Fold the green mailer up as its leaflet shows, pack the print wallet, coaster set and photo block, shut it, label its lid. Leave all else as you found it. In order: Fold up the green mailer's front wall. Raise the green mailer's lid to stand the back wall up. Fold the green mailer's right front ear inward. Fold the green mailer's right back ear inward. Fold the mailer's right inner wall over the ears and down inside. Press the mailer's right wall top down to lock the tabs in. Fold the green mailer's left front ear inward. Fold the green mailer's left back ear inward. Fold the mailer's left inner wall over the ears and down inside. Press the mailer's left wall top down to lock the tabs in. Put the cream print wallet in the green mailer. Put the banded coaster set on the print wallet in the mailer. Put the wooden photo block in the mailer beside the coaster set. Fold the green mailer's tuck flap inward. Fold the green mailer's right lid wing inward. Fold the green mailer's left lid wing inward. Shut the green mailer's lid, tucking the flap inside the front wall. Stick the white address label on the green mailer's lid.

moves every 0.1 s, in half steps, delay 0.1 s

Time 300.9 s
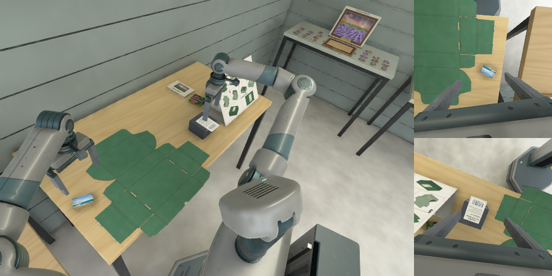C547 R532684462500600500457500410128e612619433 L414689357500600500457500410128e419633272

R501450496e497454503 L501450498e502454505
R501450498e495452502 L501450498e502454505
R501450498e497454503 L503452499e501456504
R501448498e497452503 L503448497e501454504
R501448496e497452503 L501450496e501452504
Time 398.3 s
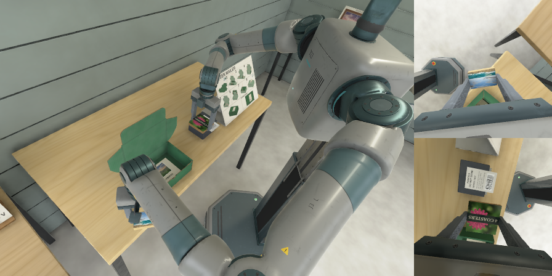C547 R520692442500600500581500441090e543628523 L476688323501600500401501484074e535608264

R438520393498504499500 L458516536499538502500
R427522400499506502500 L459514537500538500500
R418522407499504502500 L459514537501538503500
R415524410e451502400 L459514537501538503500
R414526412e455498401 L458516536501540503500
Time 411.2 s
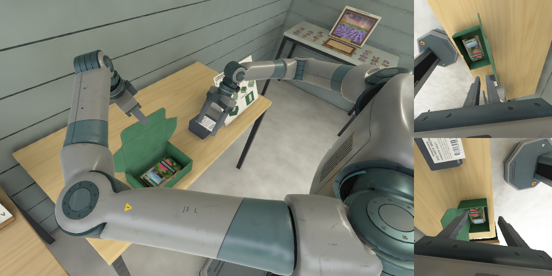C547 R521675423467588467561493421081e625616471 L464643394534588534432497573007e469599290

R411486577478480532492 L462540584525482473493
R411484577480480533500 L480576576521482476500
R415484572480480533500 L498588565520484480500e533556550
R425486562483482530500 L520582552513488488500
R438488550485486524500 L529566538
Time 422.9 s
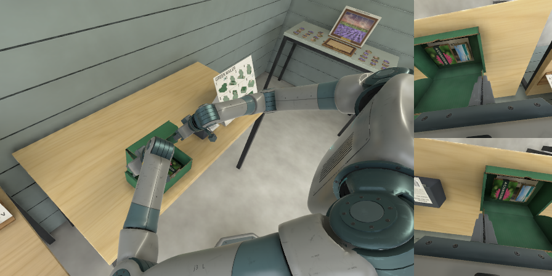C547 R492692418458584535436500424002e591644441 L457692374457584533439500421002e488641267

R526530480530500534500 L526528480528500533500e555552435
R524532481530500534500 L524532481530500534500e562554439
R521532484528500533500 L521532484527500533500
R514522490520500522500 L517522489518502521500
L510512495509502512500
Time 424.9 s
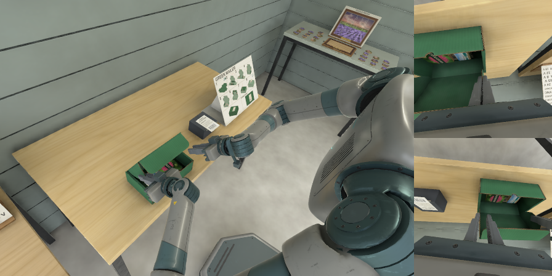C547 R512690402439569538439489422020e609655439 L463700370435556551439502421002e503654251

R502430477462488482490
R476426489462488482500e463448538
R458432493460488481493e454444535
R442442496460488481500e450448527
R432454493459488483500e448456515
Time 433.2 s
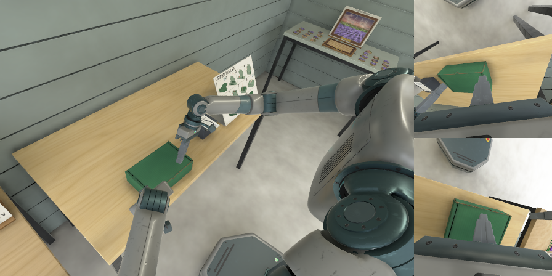C547 R499701393481592467459462417000e593645442 L477698347486585551429527435000e491630229

R543496564536472506500
R543496564535472508500
R543496564536472506500
R544496567536470506500
R542494566536470506500
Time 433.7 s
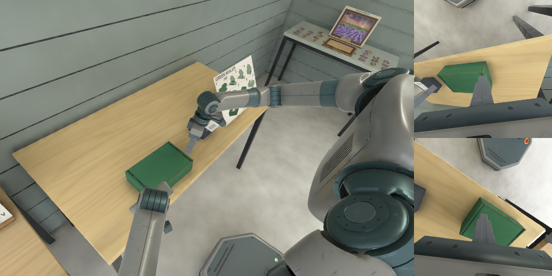C547 R509700408480597490481486403000e600639450 L477698347486585551429527435000e491630229

R542494566536470506500
R543494564538472507500
R543496564538472507510
R543496564535472508509
R542496566536472506503e548474532
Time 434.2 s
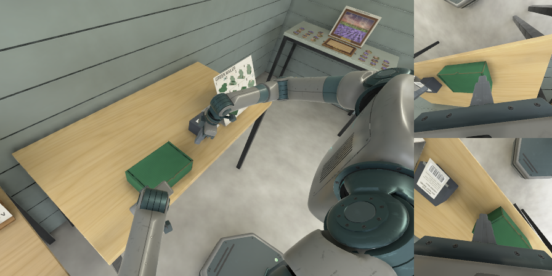C547 R518699423474596513504514401011e608635458 L477698347486585551429527435000e491630229

R544496567536472506500
R543496564536470506507
R543496564536470506500
R543494564535472508506
R543494564535472508500
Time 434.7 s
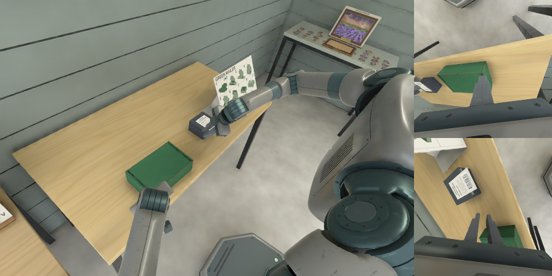C547 R527699438463588532525542412020e621629464 L477698347486585551429527435000e491630229

R543496564535472508505
R543496564538470507500
R542496566538472507506e569472516
R543500564538472507500
R542504562535472508503
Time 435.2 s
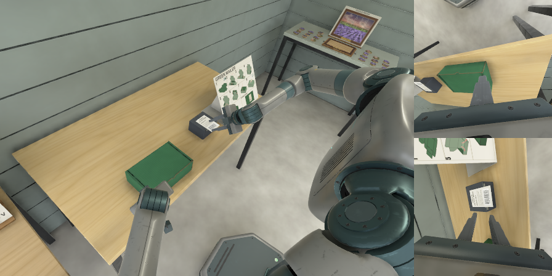C547 R536698453450574545539566435037e637625469 L477698347486585551429527435000e491630229

R538522548535472508500
R529536532533472508500
R519532513524480504500
R509516503
hold
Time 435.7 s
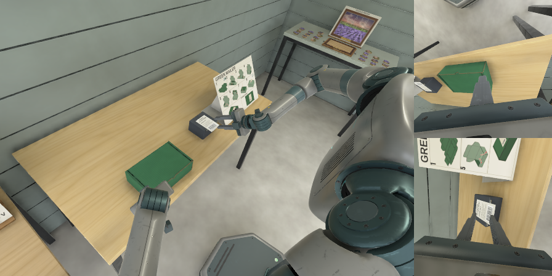C547 R543703463436558550545581463040e650623468 L477698347486585551429527435000e491630229

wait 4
R501498498
hold
hold
R501498498
hold
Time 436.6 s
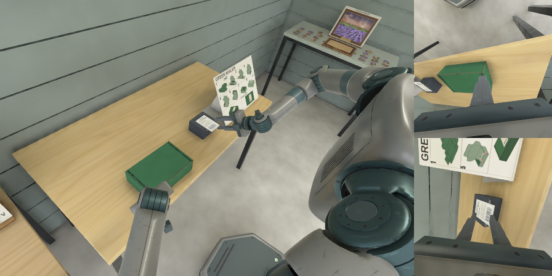C547 R543704463435557550545582465040e650624468 L477698347486585551429527435000e491630229

hold
R499528502
R494554506
R482556515
R473532522e470514496
R477496517e479494505
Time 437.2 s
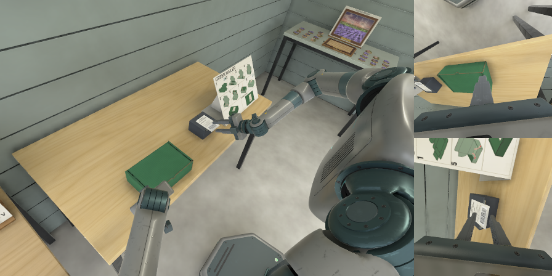C547 R541712465435557550545582465040e648628466 L477698347486585550429527435000e491630229

R488470509e492482512
R495462502
R499472502
R496482505
R494488504
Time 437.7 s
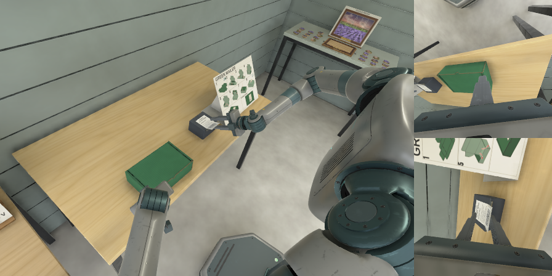C547 R538707467435558550545582465040e646625468 L477697347486585551429527435000e491630229

R501504498
R510516491
R512518489
hold
hold
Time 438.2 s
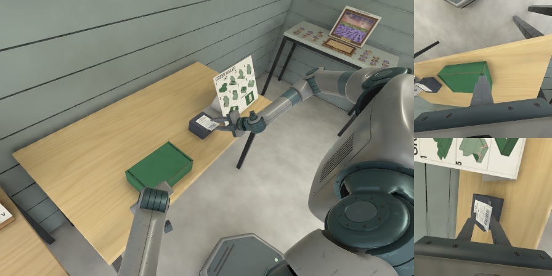C547 R539709466435557550545582465040e646626467 L477698347486585551429527435000e491630229

R503498499500500500460
hold
hold
hold
hold
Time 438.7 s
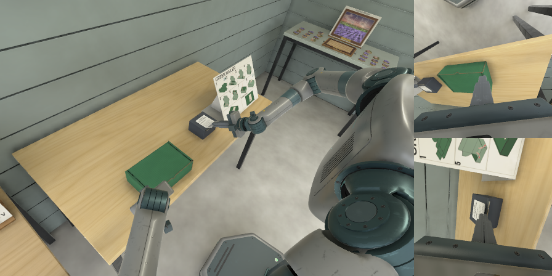C547 R539709466436558550546582465000e646626467 L477698347486585551429527435000e491630229

hold
R494472506
R487442512
R473412522
R463400527e487448525
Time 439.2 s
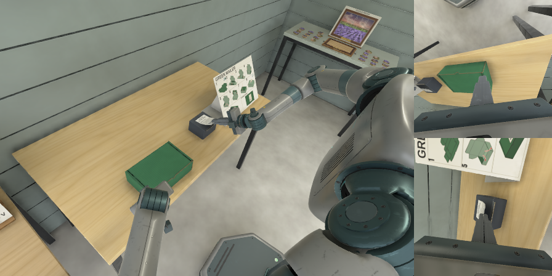C547 R538703467436558550546582465000e647624468 L477698347486585551429527435000e491630229

R456394535e482442527
R456402535e479446524
R469434523
R486466510
hold
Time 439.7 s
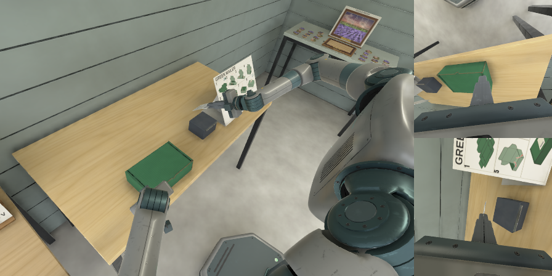C547 R529684474436558550546582465000e644613474 L477698347486585551429527435000e491630229

R502496501
hold
R498500493
R478500460
R457500425
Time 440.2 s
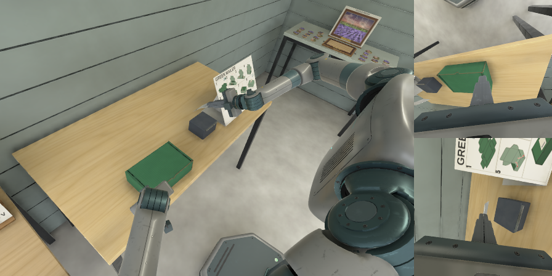C547 R528683473435558550545582465000e642614473 L477698347486585550429527435000e491630229

R439500396500502500500
R432498387e392554470
R430500382e384554461
R431500382500502500500e385552455
R433500383e385552446
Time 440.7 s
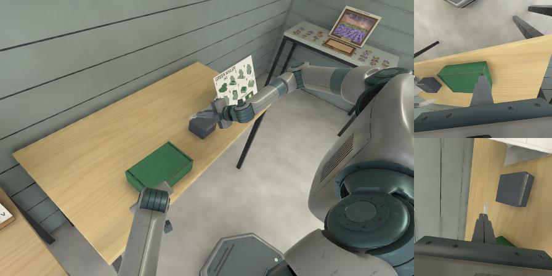C547 R514684451436558551545582464000e625623468 L477698347486585550429527435000e491630229

R433498385e386550438
R433498385500502500500e387546430
R433500385e389542424
R433500385e392538417
R433500385502502501500e397534413
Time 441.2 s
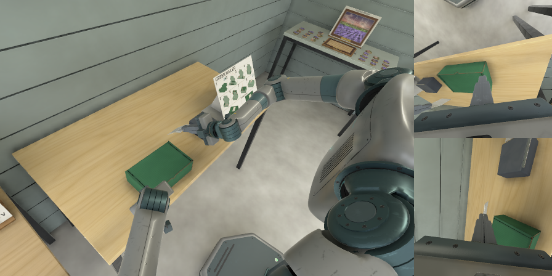C547 R498684424437558552545582463000e599634454 L477698347486585550429527435000e491630229

R435500385e401528408
R438504389499502502500e410524406
R447514409
R463522432
R481518464
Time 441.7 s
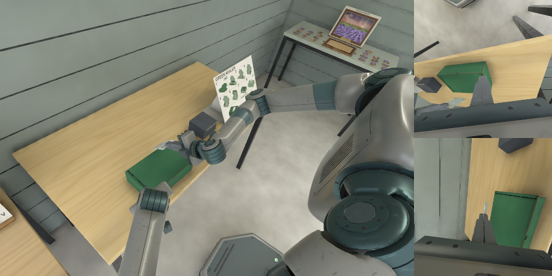C547 R484686400437557553544582463000e578641434 L477698347486585551429527435000e491630229

R495508485
R501500498500500500500 L504498501
hold
hold
R508522496500498500500
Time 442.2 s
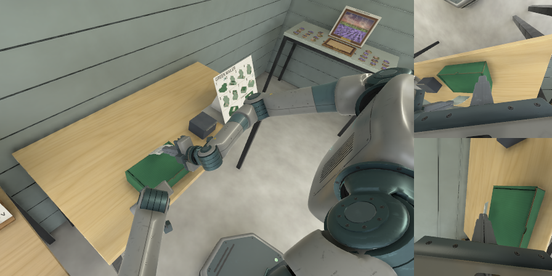C547 R482688397438557553544582463000e576643429 L477698347486585551429527435000e491630229

R514546490
R525566483
R531568479
R529562478e517528481
R523552483e512520485
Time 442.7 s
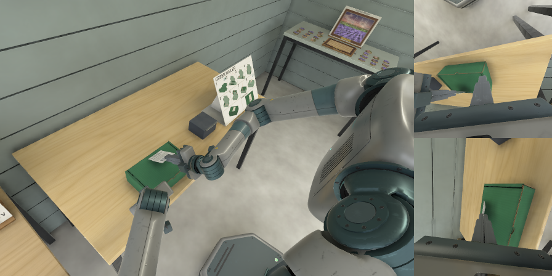C547 R486700394437557552544582463000e579648426 L477698347486585551429527435000e491630229

R519540488
R516534491
R511528493
R508522496
R505512498
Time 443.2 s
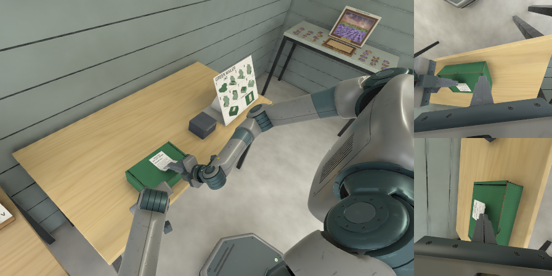C547 R489709391437557553544582463000e581652423 L477698347486585551429527435000e491630229

hold
R501496503
R499490504498498499514
R498488506
hold
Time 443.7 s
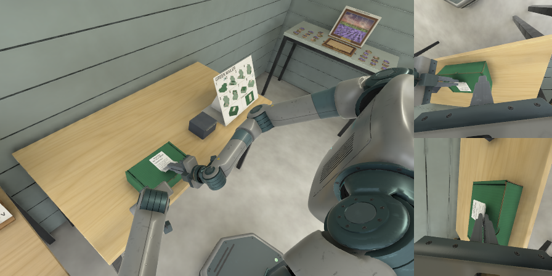C547 R489709392437557552544582463014e582652423 L477698347486585551429527435000e491630229

R501496503500500500500
R504498499
R514494490
R526490480
R535482472
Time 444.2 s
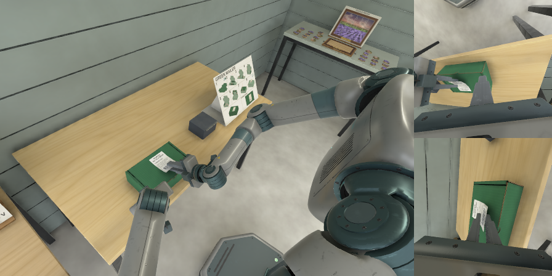C547 R489708391437557552544582463014e582652423 L477698347486585551429527435000e491630229

R538476471
R528480482
hold
hold
hold
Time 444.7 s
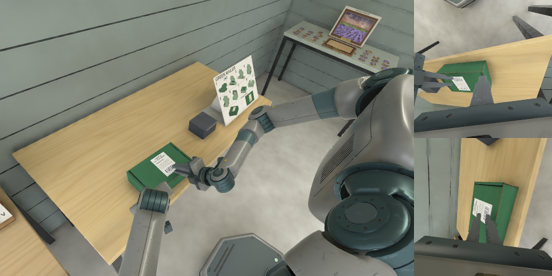C547 R495705387437557552544582463014e583654422 L477698347486585551429527435000e491630229

R503498499
hold
R490492511494500494500e486482510
R465482534485502482500e473460529
R439478557476502472486
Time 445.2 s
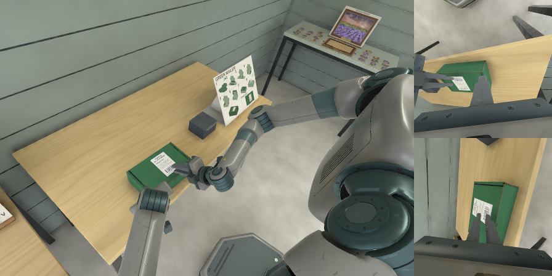C547 R494704387438560551546580462014e583653422 L477698347486585551429527435000e491630229

R425490569470502466500
R426510565468500465500
R438530556470500466500
R459542538475500474500
R480546520
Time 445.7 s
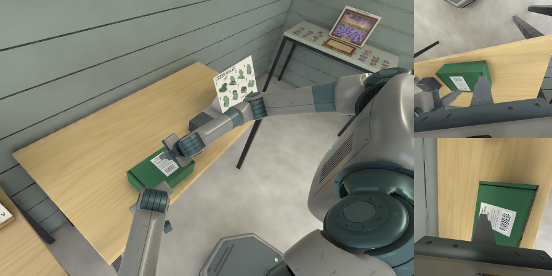C547 R478707401458583536564555446000e574642429 L477698347486585551429527435000e491630229

R495538507493500495500
R504526501
R504498501
R504472501
R517458487
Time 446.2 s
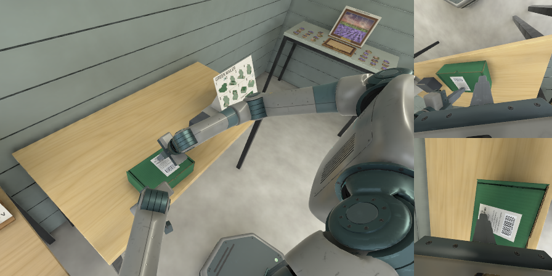C547 R476711403461586532566550444000e573641427 L477698347486585551429527435000e491630229

R542462466e507496511
R553496457
R540534470
R518548485
R506538496
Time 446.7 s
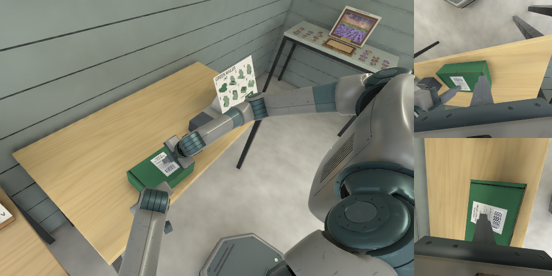C547 R483710397461586532566550444000e575642429 L477698347486585551429527435000e491630229

R502502501
R502470501
R517456489
R540458465
R553496457
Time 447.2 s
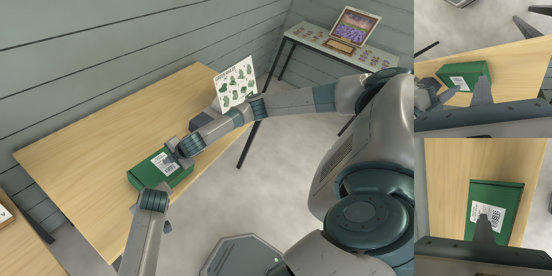C547 R486707394461586532566550444000e576643429 L476698347486585551429527435000e491630229

R539536467
R519550488
R505540498
R500500500e493496502
R503468499e488484511
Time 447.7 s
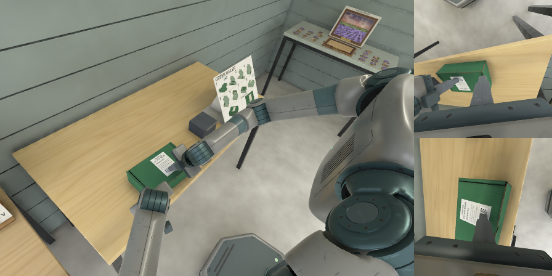C547 R490712390461586532565551444000e579647426 L477698347486585551429527435000e491630229

R503454499
R502458501
hold
hold
hold
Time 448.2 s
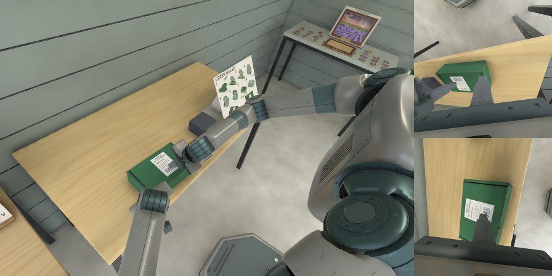C547 R491706390461586532566550444000e577644428 L477698347486585551429527435000e491630229

hold
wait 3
R504498501
hold
hold
R502498501
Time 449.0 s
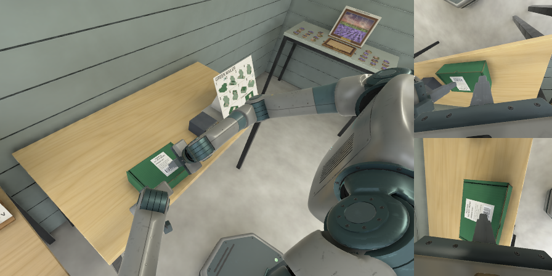C547 R490706390461586532566550444000e577644428 L477698347486585551429527435000e491630229

hold
R506492502 L503496499
R520458505 L497484490
R541424510500500500528 L492470480500500500529
R569410522 L489460473
R592420535500500500540 L487456470500502500540
R609436547500500500531 L487456470500502500534
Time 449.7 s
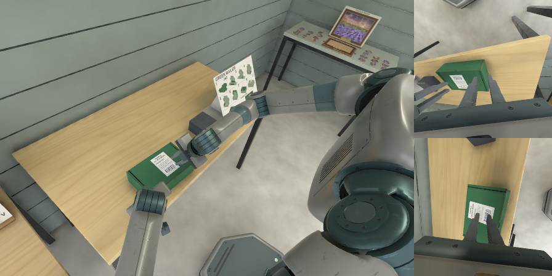C547 R496696392461586532566550444028e579642434 L475694344486585551429527435029e491626226

R613444553501500498524 L487458472500500500514
R613450553e571478568 L487462476
R602456547e566476560 L489466477
R570470531 L495478485
R535486515
